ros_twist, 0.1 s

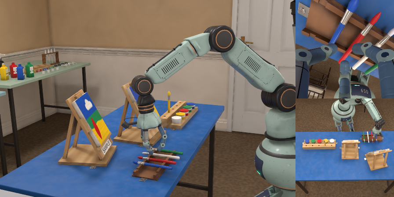R 476 224 81, -16 4 -99, -27 -96 0, 29, tips 0 -23 147, 20 11 147, -20 11 147. Base. Camera 340 1470 608, 12 -96 -25, -99 -12 -1

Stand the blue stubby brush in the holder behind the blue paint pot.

twist: {linear: {x: 0.034, y: 0.062, z: -0.004}, angular: {x: -0.02, y: 0.06, z: 0.00}}
gripper: {position: 0.029}
thumb: {thumb_x: 0.000, thumb_y: 0.000, thumb_z: 0.000}
index: {index_x: 0.000, index_y: 0.000, index_z: 0.000}
middle: {middle_x: 0.000, middle_y: 0.000, middle_z: 0.000}
cmd_vel: {linear: {x: 0.000, y: 0.000}, angular: {z: 0.00}}
